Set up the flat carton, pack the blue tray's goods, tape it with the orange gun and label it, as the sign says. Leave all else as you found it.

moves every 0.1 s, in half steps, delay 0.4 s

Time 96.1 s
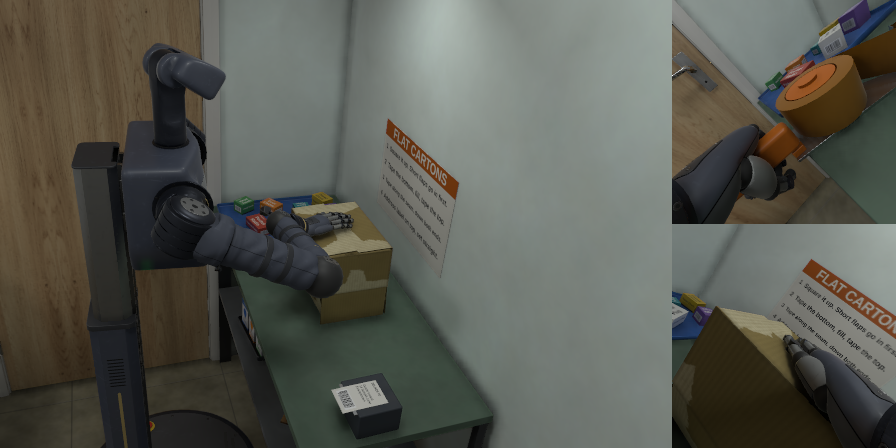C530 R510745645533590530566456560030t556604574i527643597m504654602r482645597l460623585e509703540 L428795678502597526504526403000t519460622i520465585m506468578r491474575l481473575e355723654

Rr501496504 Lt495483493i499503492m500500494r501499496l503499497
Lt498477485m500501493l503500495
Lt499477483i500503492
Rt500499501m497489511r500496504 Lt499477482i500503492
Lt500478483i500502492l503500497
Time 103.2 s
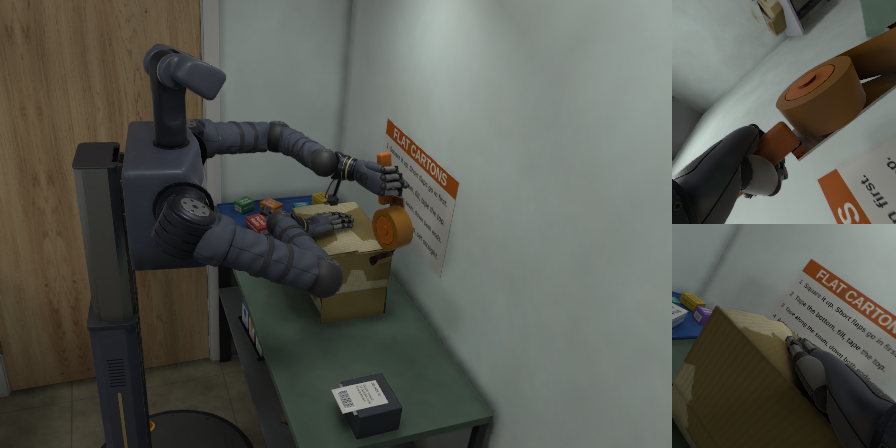C530 R510745645533590530566456560028t552605574i527644596m505653602r483645597l460623585e509704541 L560674605598501522478498598000t516442608i520461579m505466576r492473574l482472574e471682689

Ri499497504 L507522442530510521500e530428447
L503522444530508521500e527430442
L501524445530508521500e524436436
Rr500494506 L500528449529508521500e522448433
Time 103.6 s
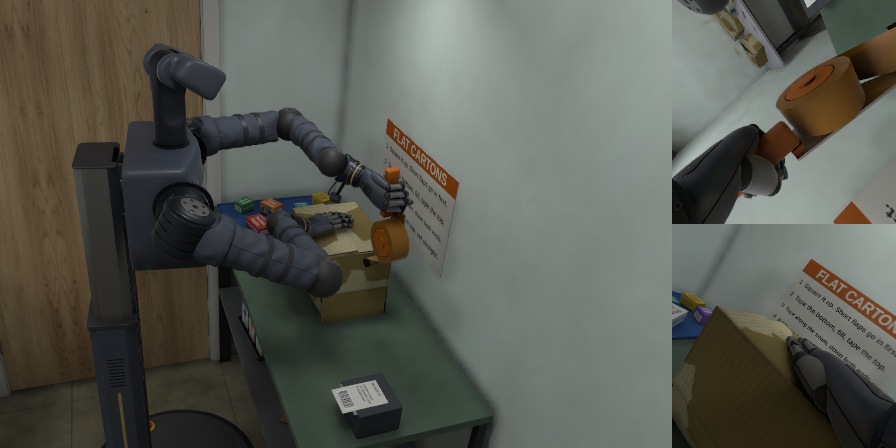C530 R510745645533590530566456560028t551605574i527644596m504653602r482645597l460623585e509704541 L562678591598508515487473595000t516442608i520461579m505466576r492473574l482472574e480669680

Ri499497503 L503540465521504516500e516474448
Rr500494505 L505554483514500509500
Rr499495504 L505562493511500506500
L505562495512500508500
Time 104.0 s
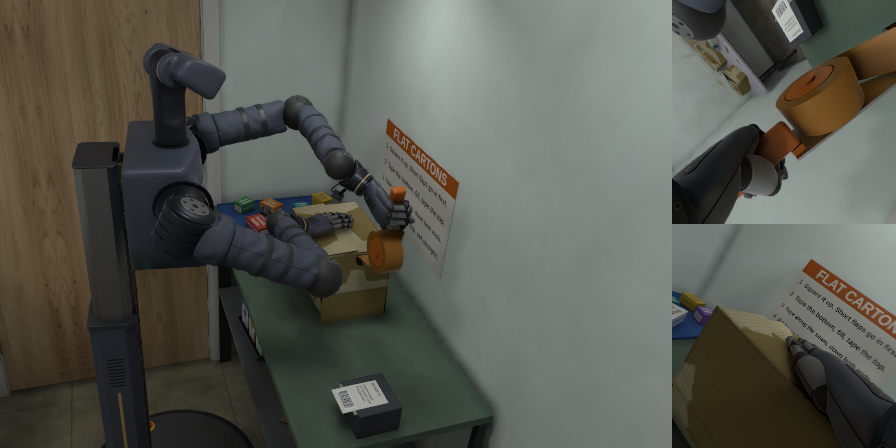C530 R510745645533590530566456560028t551605574i527644597m504653602r482645598l460623585e509703541 L562683578598518512498450587000t516442608i520461579m505466576r492473574l482472574e486655667

Ri500497503r500494506 L504560491512500508500
L504556491511500506500
L501536494
hold
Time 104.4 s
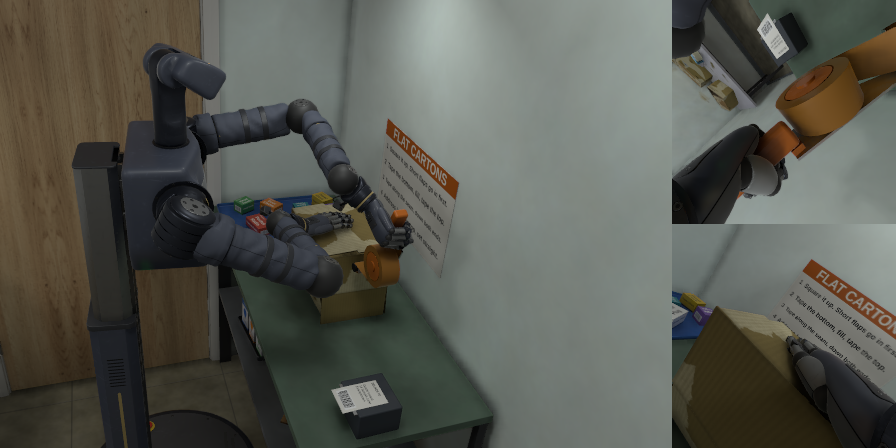C530 R510745645533590530566456560028t551605574i526643597m504653602r482644597l460623585e509703541 L563695574596523514502441580000t516441608i520461579m505466576r492473574l482472574e490654658

Rr500494507
L500498502501500504500
L502500502
Rr500495505
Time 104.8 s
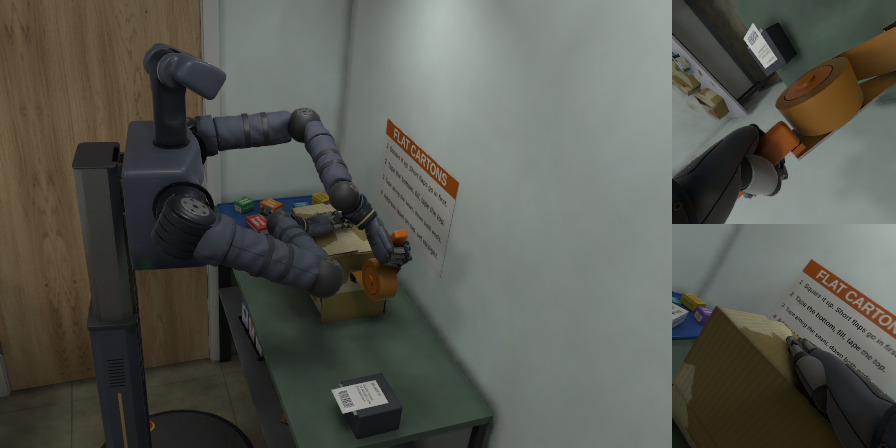C530 R510745645533590530566456560028t551605574i527643597m504653602r482644597l460623585e509703541 L563705573596524516504436577000t516441608i520461579m505466576r492473574l482472573e491658654

hold
hold
Rr500496505 L498500511507502505500
L494500522512502508500
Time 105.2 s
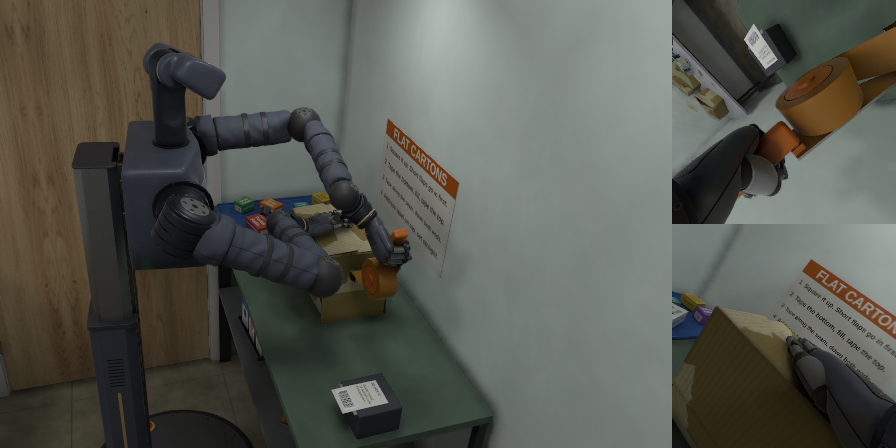C530 R510745645533590530566456560028t551605574i527643597m504653602r482644598l460623585e509703541 L563705573596525516504436577000t516441608i520461579m505466576r492473574l482472573e491658654

Ri499497504 L493500528516502507500
L493502526516504507500
L496494523514502508500
Rt498500502 L498484519509500506500t500482486
Ri500498503 L498474511507502505500
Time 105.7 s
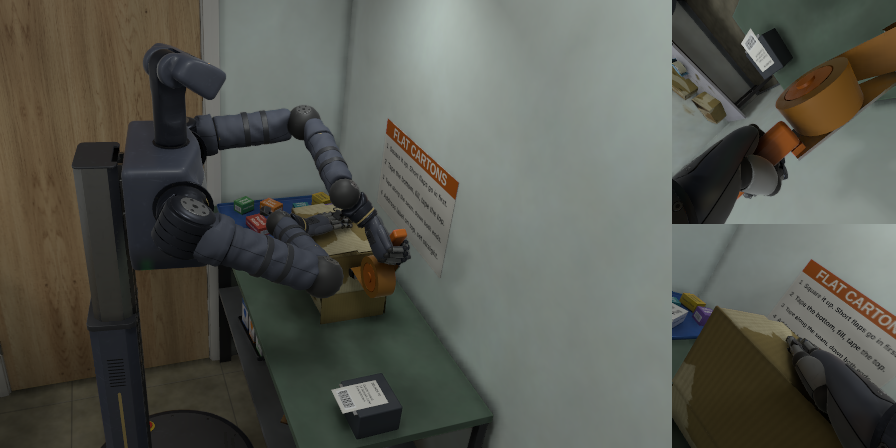C530 R510745645533590530566456560028t551605574i527643597m504653602r482645598l460623585e509703541 L563705575595526516506433574000t516441608i520461579m505466576r492473574l482472573e491656655

Rt499499501 L499464506t500481484r500499496
Rt500499501i499497503 L501458504e493466497
Ri499495506r500495504 L501458506503500504500t499481483e492466500
Rt502498501i499495505m497489511 L496462513492500500500t499481483e488484523
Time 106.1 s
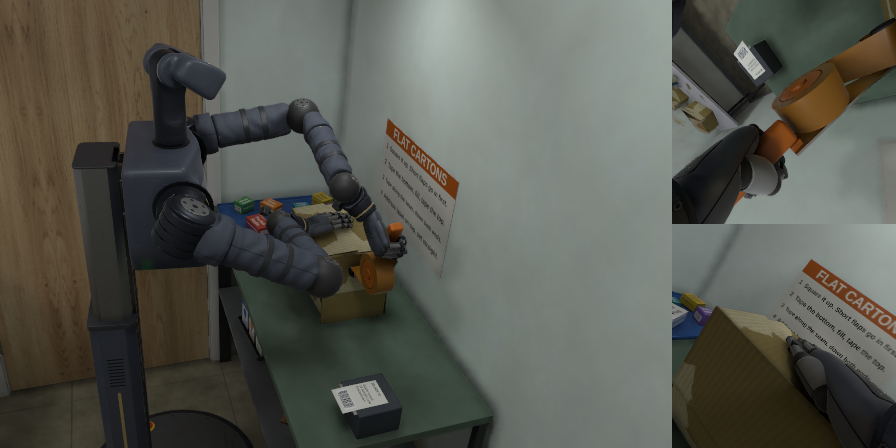C530 R510745645533590530566456560028t551605574i527644597m504653602r482645598l460623585e509703541 L561703579595527517509428568000t516441608i520460579m505466576r493473573l482473573e490652657

Ri499497503r499496503 L494464522480500494500e484504546
Rt501499501i499498502r499496504 L493466526474500491500e481512557
Rr499495505 L493466526470500492500e479518557
Rt502499501i500498501 L494468522469500490500e477526560
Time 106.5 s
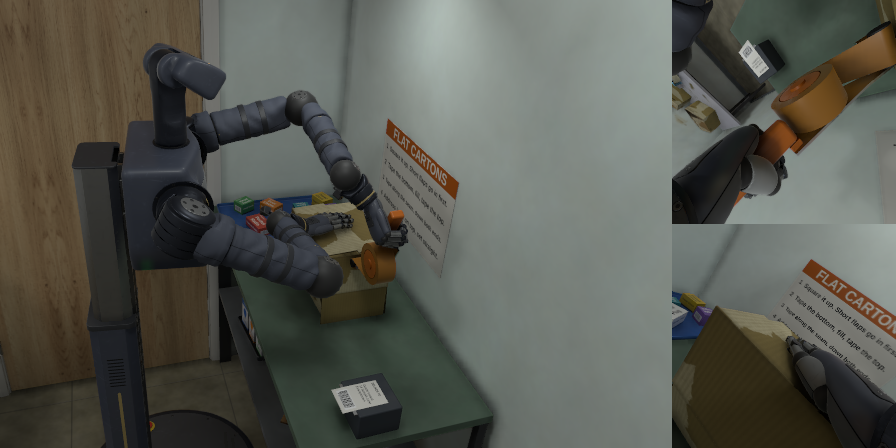C530 R510745645533590530566456560028t551605574i527644597m505653602r483645598l460623585e509703541 L561695580595528516510428568000t516440607i520460579m505466576r493473573l482473573e488647657

Rt500500501i500498501 L494470524469500490500e478532553
Ri500498500r500495506 L493474526474500491500e475530552
Rt499500500m497490510 L490478531478500494500e473526550
Ri499495503 L488480535480500494500e471524548
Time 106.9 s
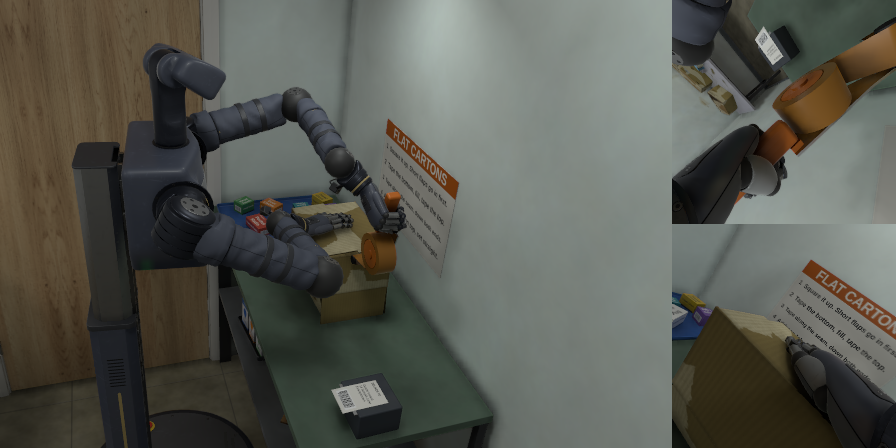C530 R510745645533590530566455560028t552605575i526643598m504653603r482644598l460623585e509704540 L559688584597523512505441581000t516440607i520460579m505466576r493473573l482473573e484650669

Rt498500501i499497502r500496504 L489482537480500494500e468524547
Rt497500501m497490510 L490484534483500495500e470526543
Rt498500501i500498502 L490486534483500495500e470526536
Rr500496504 L490484534483500495500e467526539
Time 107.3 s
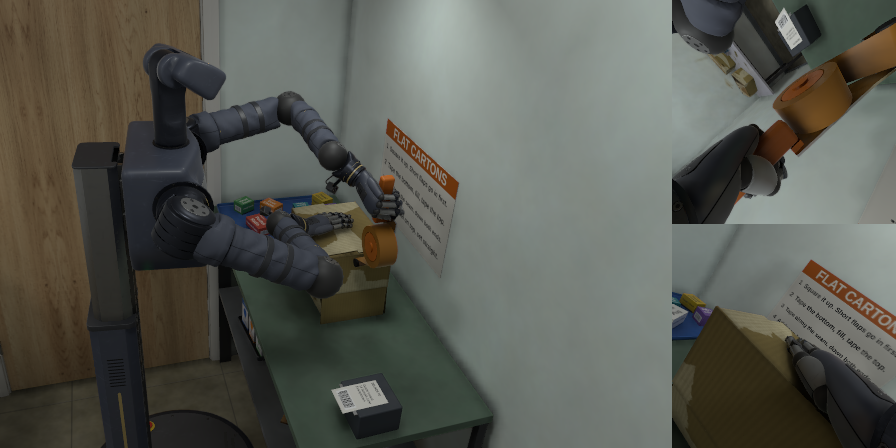C530 R510745645533590530566456560028t552605575i527643597m504653602r482644598l460623585e509704540 L557682590598518507501459591000t516440607i520460579m505466576r493473573l482473573e479657680

Rm497490510r500496505 L488484535483500495500e466526537
L488484535483500495500e466526533
Ri500498503m497490509e498506500 L488486535481500496500e463526532
L491490536481500496500e463532530
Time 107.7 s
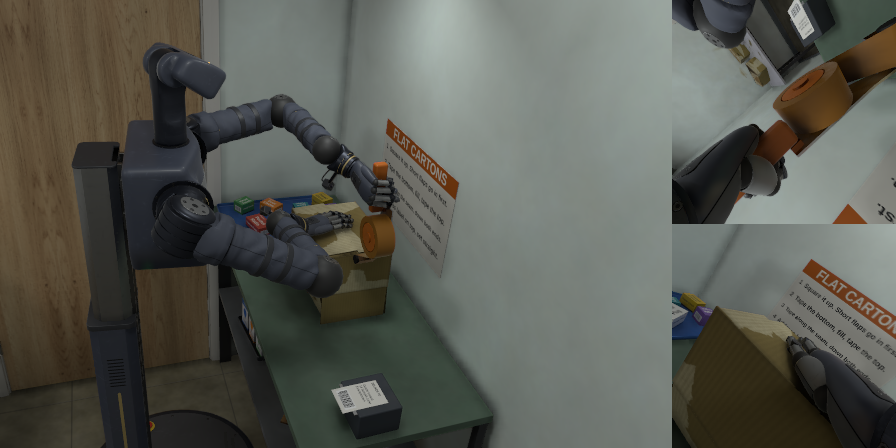C530 R510745645533590530566456560028t550605574i526643596m504654602r482645597l460623585e509703541 L554678597599514505499471596000t516440607i520460579m505466576r493473573l482473573e473663689

Ri500497504m497489510 L489494537482500493500e463532528
Ri500497503e500500502 L487500539482500493500e461538528
Rt498500502i500497504r500496504 L487500539483500495500e458540525
L489498539483500495500e459538520
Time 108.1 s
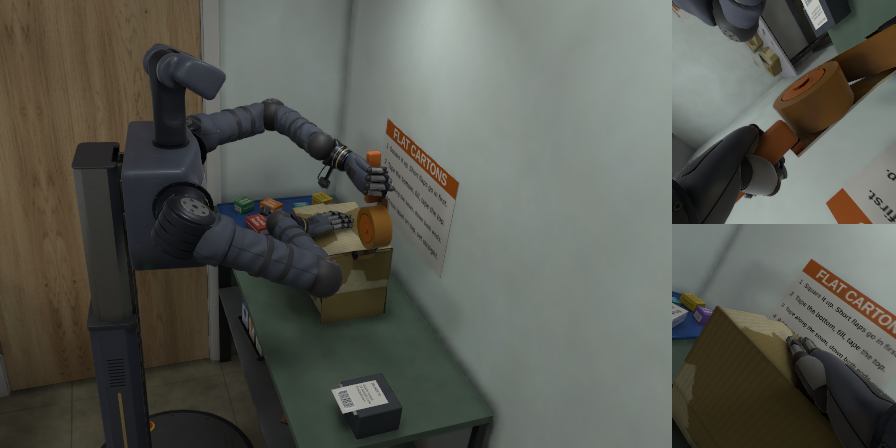C530 R510745645533590530566456560028t550605574i526643596m504654602r482645597l460623585e509704541 L551674605599510503498484599000t516440607i520460579m505466576r493473573l482473573e465669696

Rm498488511r500496504 L489502537481500496500e457544519
Rt499499502r500496505 L489500537480498494500e458544514
Rt500499501i501498503 L489502539483498495500e458542512
Rm498489511 L490506533487500496500e463534509
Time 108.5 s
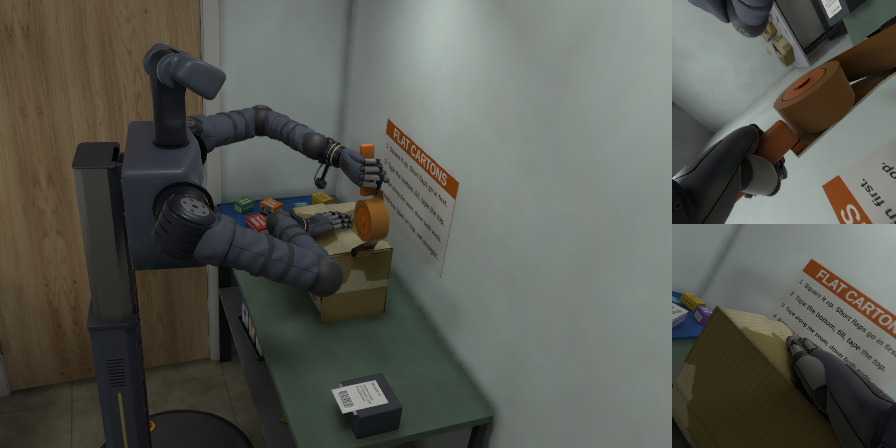C530 R510745645533590530566456560028t550605574i527643596m504653602r482645597l460623585e509703541 L548673613600505502498497600000t516440607i520460579m505466576r493473573l482472573e457677702

Rt501499501r500497503 L491508528491500498500e467524508
L492512524t499481483e471516508
Rm498488512 L494516524t498480482e473510509
Rt500499501r500496505 L490512534496500501500e464506513
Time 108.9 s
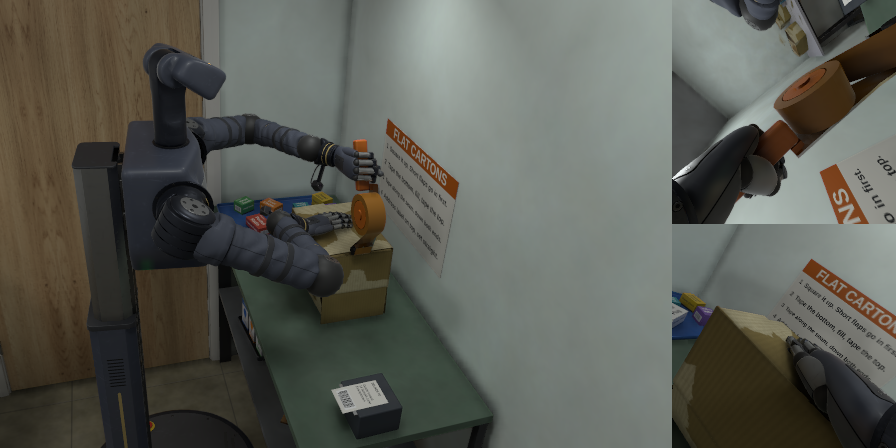C530 R510745645533590530566456560028t551605574i527644597m504653602r482645597l460623585e509703541 L545673621600501502497510599000t516440606i520460578m505466576r493473573l482472573e447686705

Ri500497503r500495505 L487510547494500499500t498480482e452504515
Rm497488512 L482508556494500499500t498480481e444504515
L484508554496500499500r501499496e446500515
Rt501500500 L490506534e467498508
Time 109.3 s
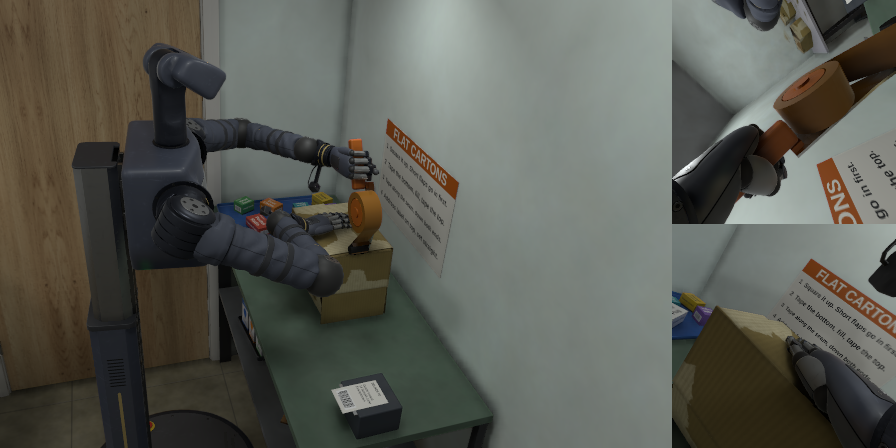C530 R510745645533590530567456560029t551605574i527644597m505654601r482645597l460623585e509703541 L543676627600499502498513599000t516440606i520460578m505466576r493473573l482472573e441689707

Le489496504
hold
Rt499500500m497487512
R501516496t499500500i499497504 Lt497480481
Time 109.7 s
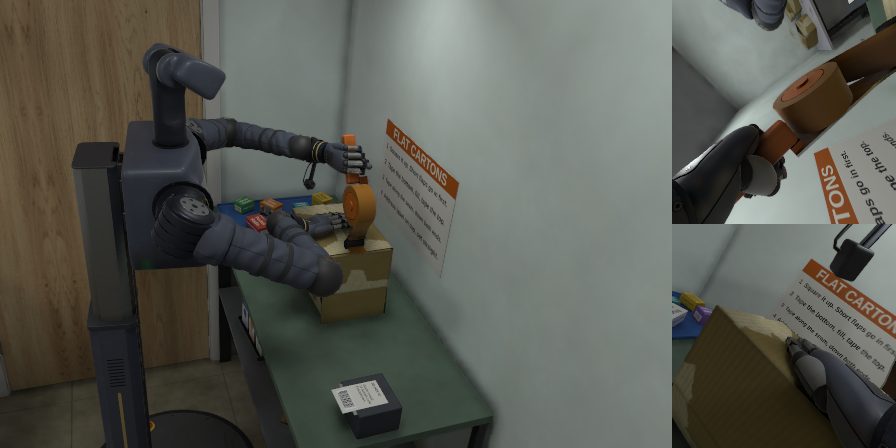C530 R510745645533590530566456560029t551605575i527644596m505654602r483645597l460623585e509703541 L539677638600498502498518598000t516440606i520460578m504466576r493473573l482472573e430691710

R499500494
R495484493t501501500r499495505 Lt497480480
R484480489t503500500i499497503m497489511r499496505
R464482485t504499500i500501498m498491508r499500500
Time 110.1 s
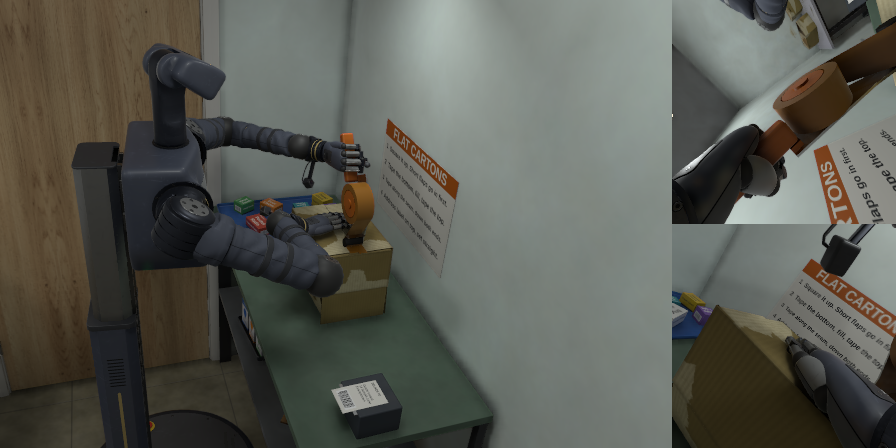C530 R510745645533590530566456560029t551605575i527644596m505654601r483645597l460623585e509703541 L538677639600498502498519598000t516440606i520460578m504466576r493473573l482472573e428690710

R436490476t503499500i501502497m500492507r500504496e495506507
R412498468m501498501e490514512
R406506465i500502498m502500500e482524514
R412512468t501500500i500501499m502502499e479530516
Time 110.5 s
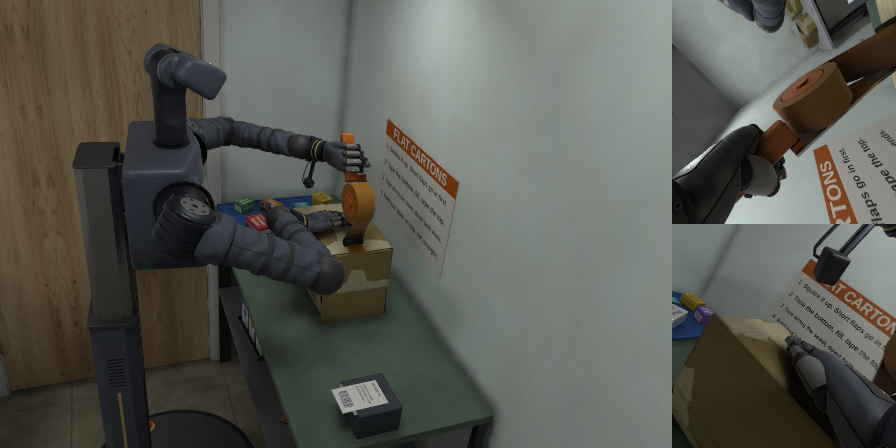C530 R509742644531591528568458561024t552605575i526641600m502647609r482640602l460623585e510702541 L539677639600498502498519598000t515440605i520460578m504466576r493473573l482472573e428690711

R449528481m502501499e483526509
R487542494m502502498e489520498
R502534500t501500500m502500500
R504520501m503497504
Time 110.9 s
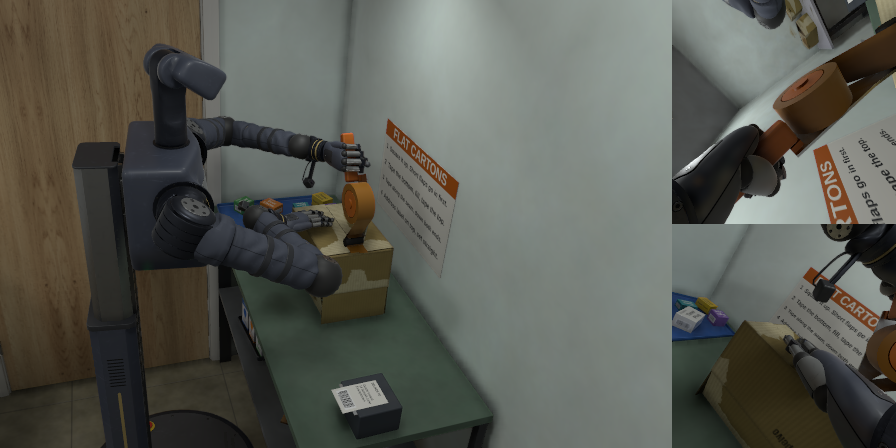C530 R493741638530591527569459560024t555604575i527643597m502644611r482644598l460623585e508705542 L539677639600498502498519598000t515440605i520460578m504466576r493473573l482472573e428690710

R504514501495500505500i500498502m503495506r501498502
Ri500497503r501497503
Rt499501500i500497504m503493507r501497504 L503506504
Ri499498503m504494507l499499502 L498506521
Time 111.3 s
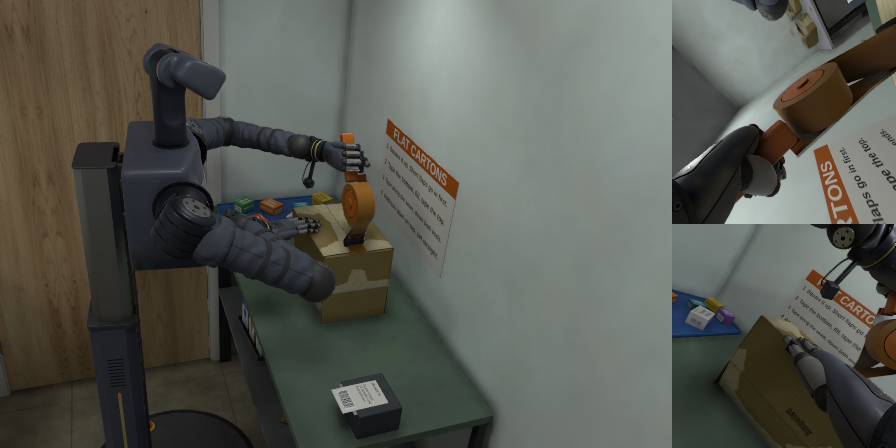C530 R486745635532590529568457560031t556604575i527645595m503655600r482646595l461623585e505709543 L539676639600498502498518598000t515440605i520460578m504466576r493473573l482472573e428690710

Ri499497504m504493508r500497504 L490506545500500500500
Rt498501500i499496505r500496505l499498502 L482508567498500500500
Rt501500500m503492509l499499501 L476510578496500499500
Rt501500500i499496505l499499501 L474510585496498499500
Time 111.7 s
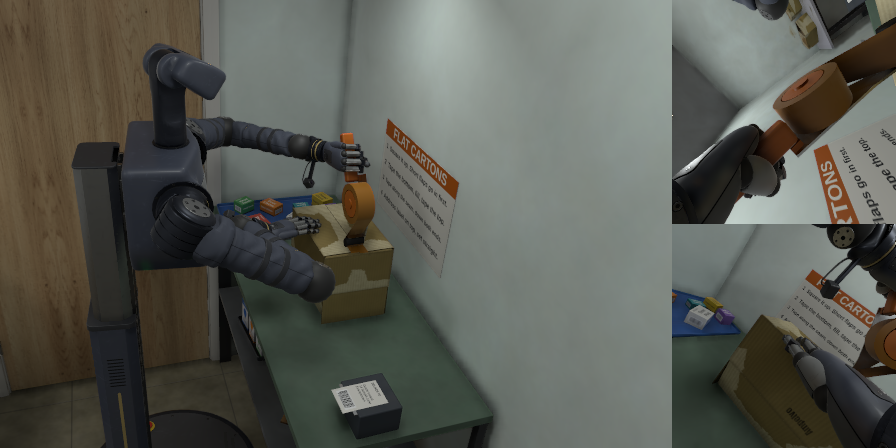C530 R486745635532590529568457559032t557603574i527645594m503655599r483647595l461624584e505709543 L539676639600498502498518598000t515440605i520460578m504466576r493473573l482472573e428690710

Rm504492509r500495505l499499501 L472510585496498499500e433500501
Rt501500500m504491509l499499501 L472510585496500499500e437494500
L472512585496500499500e444476503
Rm504491509r500495505 L472510587497498496500e450464504
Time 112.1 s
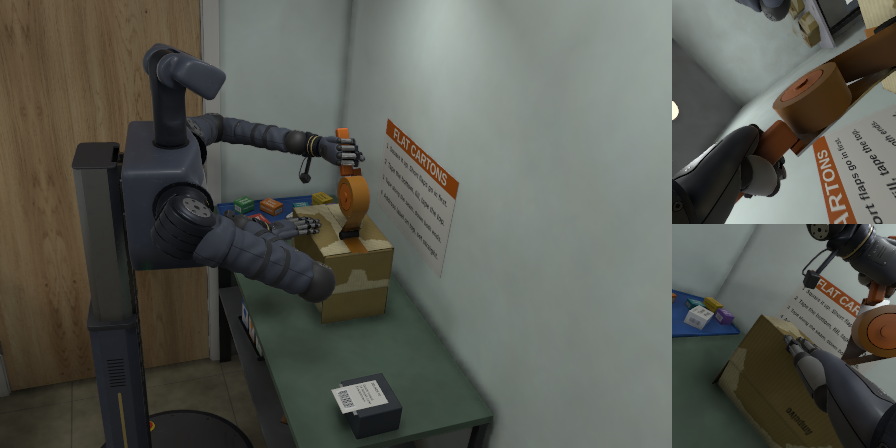C530 R486745635532590529568457559031t555604574i527645595m504655600r483647596l460623585e505709543 L535677651600497502499521598000t515440605i520460578m504466576r493473573l482472573e417689712

L472510585497498496500e456460503
Ri499496504m504491509r499495506 L474510585498498498500e466456503
Rt499500500l500499500 L474510585498500498500
Rm504491510 L474510587498500498500
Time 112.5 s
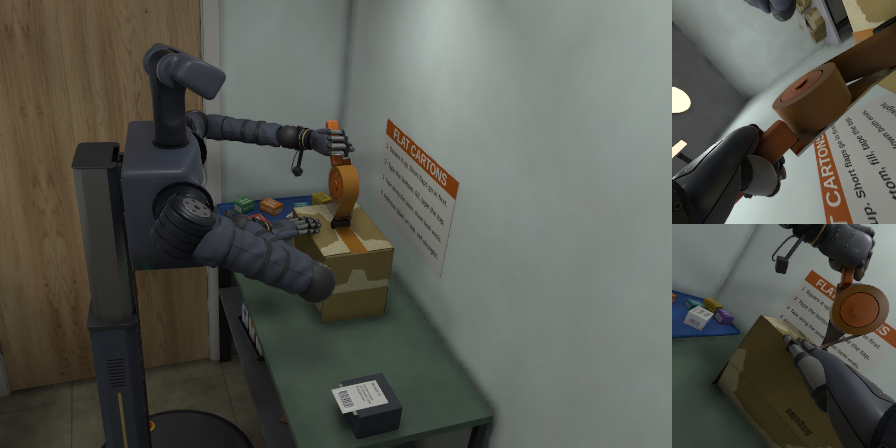C530 R486745635532590529568457559031t557603574i527644596m504654601r483646596l460623585e505709543 L528678669600496502499527596000t515440605i520460578m504466576r493473573l482472573e404687713

Ri498495505l501499500 L474510587495498497500
L475512580491498496500
Rm505491509l501500501 L476514574485498495500
Rl500500501 L480518565478498492500
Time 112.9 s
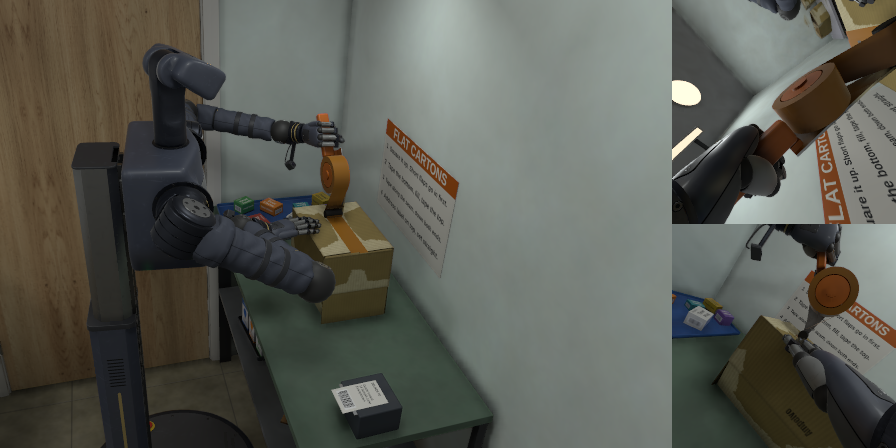C530 R486745635533590529568456559030t557604574i527644596m504654601r482645597l459623585e505709543 L521679686600494502500531595000t515440605i520460578m504466576r494473573l482472573e396679713

Rr500495505 L484518556471498487500e503532493
Ri498495505l500501500 L486516552467500486500
L486518552465500486500
L482532554463498487500
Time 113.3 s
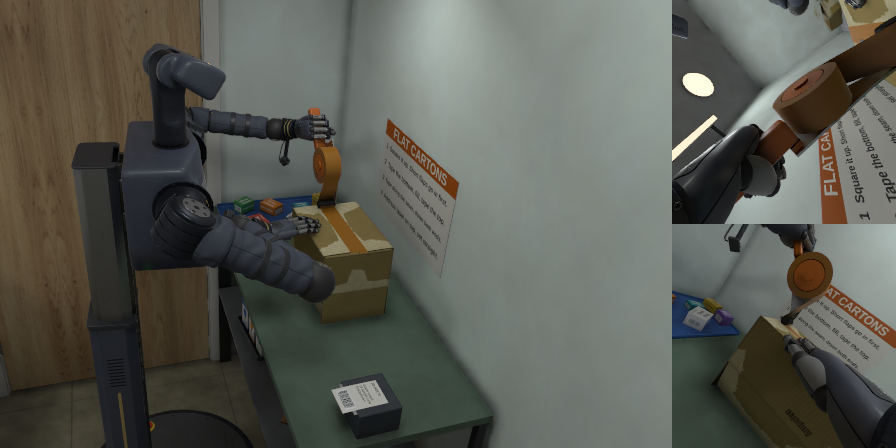C530 R486745635533590529568456559030t556604574i527643597m504654602r482645597l460622585e505709543 L515681703600491503500539592000t515440605i520460578m504466576r494473573l482472573e391683711

Ri498496505 L481550557463498487500
Rl500501499 L481560557463500487500
L482564556461500489500
Rr499496505 L484576552461500489500
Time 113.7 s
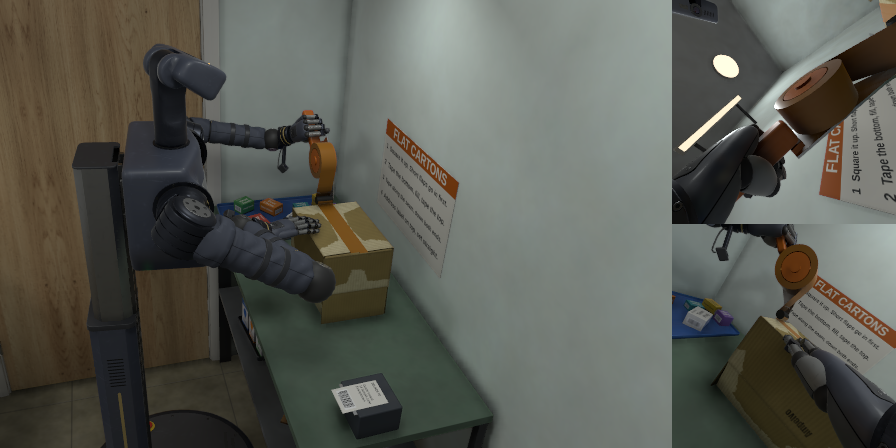C530 R486745635533590529568456559029t556604574i527643597m504653602r483645598l460623585e505709543 L511685715598482507505559580000t515440605i520461578m504466576r493473573l482472573e392691709

L486580543465498488500
Ri498496504 L494554524478498494500
Rr499496504 L502518508
Rr499497503 L502500502
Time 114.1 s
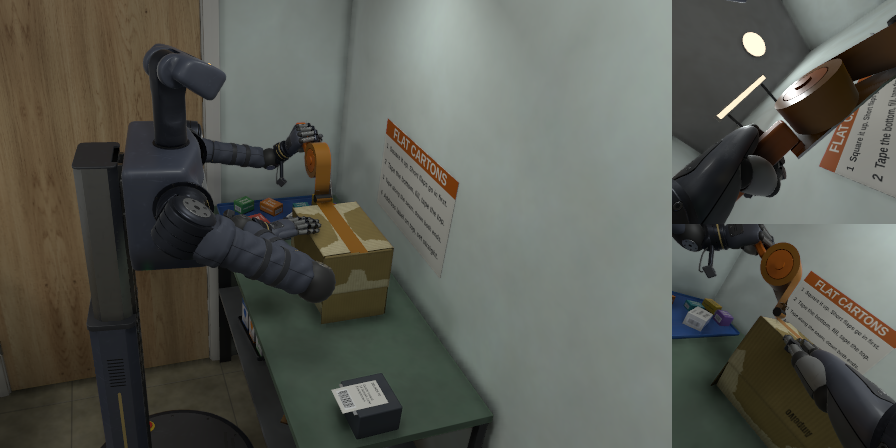C530 R486745635533590529568456559029t556604574i527643597m504653602r482645598l460624584e505709543 L506697727596475512512577562000t515440605i520461578m504466576r493473573l482472573e396706704

hold
Rr500495505 L502500500496500501500
L505500495499500496500
L508502488503500493500
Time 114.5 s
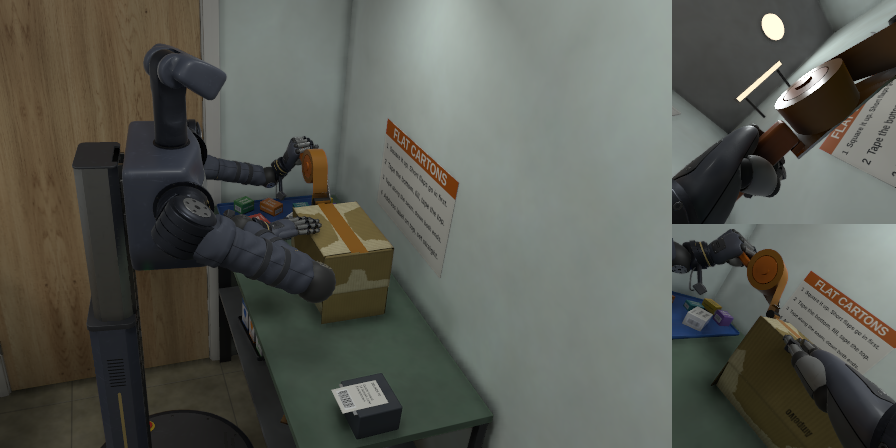C530 R486745635533590529568456559030t556604574i527643597m504653602r482645598l460624584e505709543 L505708733595472517516585550000t515440605i520461578m504466576r493473573l482472573e402715700

Rm505491508 L508504488499500496500
L505502493493500497500
L503500495491500498500
Rm506490510 L503500495489500498500
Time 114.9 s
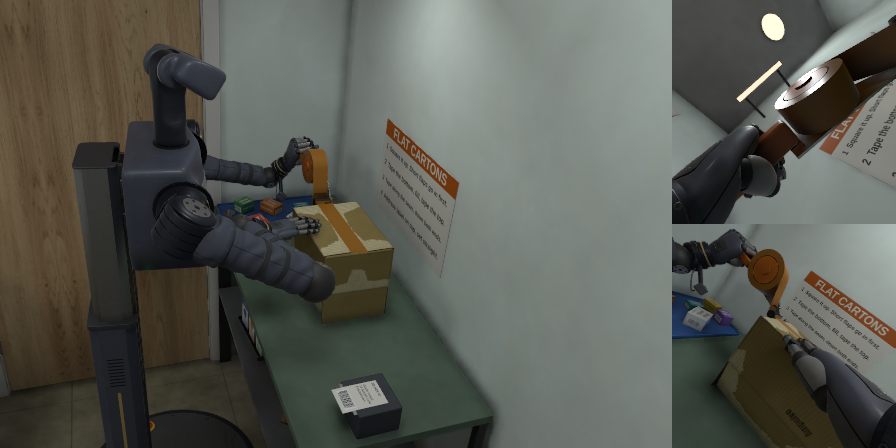C530 R486745635533590529568456559030t556604574i527643597m504654602r482645597l460624584e505709543 L505708732594471517517585550000t515440605i520461578m504466576r493473573l482472573e403715699

hold
hold
hold
Rm506491509 L504514497
